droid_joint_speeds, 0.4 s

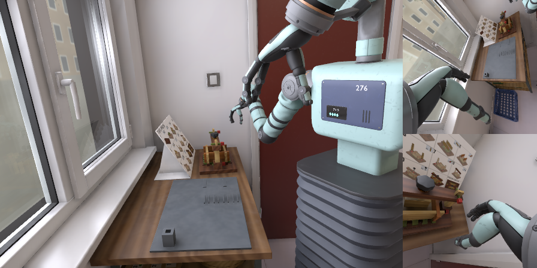R joints 2 33 104 103 57 -128 22, -5 -734 225, -1 0 -100, 28 -96 0, 52, tips 12 7 105, 18 71 106, 3 72 106. L joints 102 68 -68 91 147 -85 4, 479 139 494, 0 0 -100, -34 94 0, 81, tips 13 10 103, 18 -89 104, 3 -90 105. Torso joints 317. Base. Camera 772 461 557, -40 -88 -27, -90 43 -8

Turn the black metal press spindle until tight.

[-0.37, 0.19, 0.32, -0.52, 1.03, -0.39, -0.71, 0.36, 0.000, 0.000, 0.000, 0.000, 0.000, 0.000, 0.000, 0.000, 0.000, 0.00, 0.00, 0.00, 0.00, 0.00, 0.00, 0.00, 0.00, 0.000, 0.000, 0.000, 0.000, 0.000, 0.000, 0.000, 0.000, 0.000, 0.000, 0.000, 0.000, 0.000]
